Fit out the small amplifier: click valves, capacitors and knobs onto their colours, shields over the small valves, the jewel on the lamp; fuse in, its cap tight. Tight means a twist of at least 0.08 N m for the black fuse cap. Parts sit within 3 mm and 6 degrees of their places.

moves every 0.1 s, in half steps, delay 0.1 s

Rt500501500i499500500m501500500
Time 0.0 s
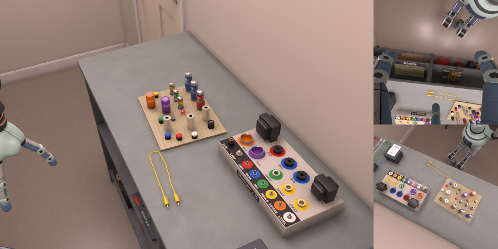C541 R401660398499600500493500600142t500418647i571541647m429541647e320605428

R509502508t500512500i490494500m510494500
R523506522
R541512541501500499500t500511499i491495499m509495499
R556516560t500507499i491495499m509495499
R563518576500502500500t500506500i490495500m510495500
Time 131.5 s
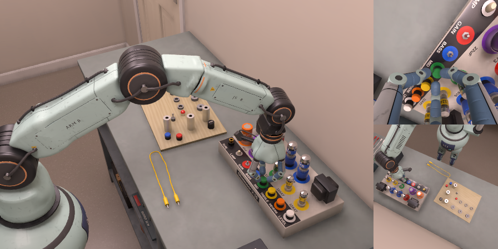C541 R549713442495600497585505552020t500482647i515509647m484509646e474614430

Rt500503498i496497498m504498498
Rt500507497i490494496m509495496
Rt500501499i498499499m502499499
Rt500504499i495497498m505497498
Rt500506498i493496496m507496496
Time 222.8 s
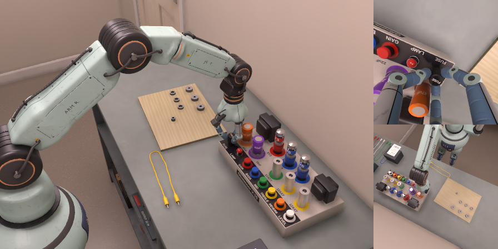C541 R529714485499600498464502593023t500481646i517510647m482510647e463608451

R500500500500444500500
R501500501500414500500m499501500
R501500501500402500500t500499500i501501500
R501500501500404500500t500504501i495498500m505496500
R500500500500428500500
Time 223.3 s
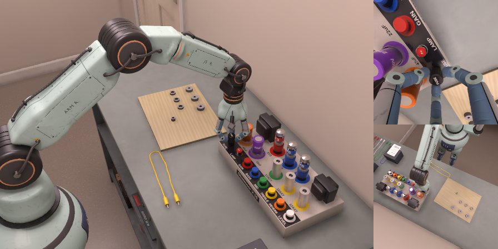C541 R529714486500600498415501552028t500479646i519511647m481512647e463608451

R500500500499458499500t500505500i495497500m505496499
R500500500499482499500t500502499i498498499m503498498
R500502500500502500500t500505497i493495496m509496496
R500502500501536501500t500509495i488492493m513494493
R501500499500566500500t500511495i487492492m515493492
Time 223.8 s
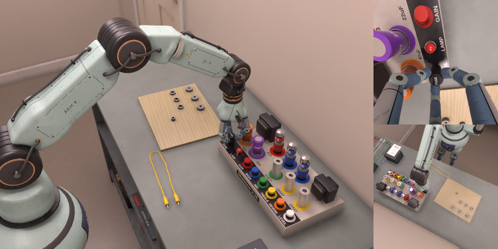C541 R529714486501600498405501531020t500483647i516509647m484509647e462608451

R499500499500580500500t500507497i490495495m510495495
R499498499500584500500m510494495
R499498499500584500500t500508496i488495494m511493494
R499500499500576500500t500509496i487494494m512492494
R499498499500548500500i486494493m513492493
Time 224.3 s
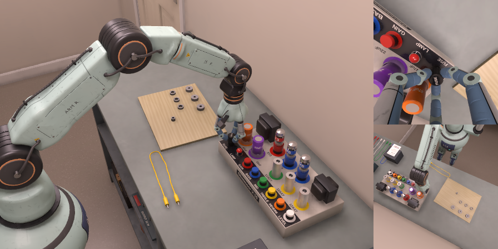C541 R529714486499600498451502587019t500483646i516509646m485509647e463608451

Rt500508496i488495494m511493494
Rt500509496i487494494m513492493
R499498499500500500500i487493493
hold
Rt500507497i490495495m510494495
R497498500500502500500t500502499i497498499m504498499
